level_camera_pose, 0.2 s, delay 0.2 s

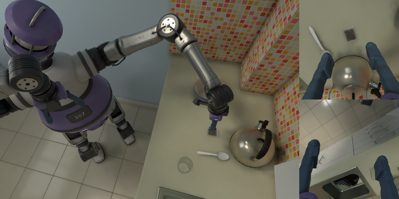R -315 552 271, 0 100 0, 86 0 51, 100. L 243 792 325, 13 99 -2, 23 -1 97, 61. Camera 952, -5 87 48, 100 6 0
R421638318500600500586500551100 L561698331513599498523499597061

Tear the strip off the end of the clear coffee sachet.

L562706330514599497522500598061
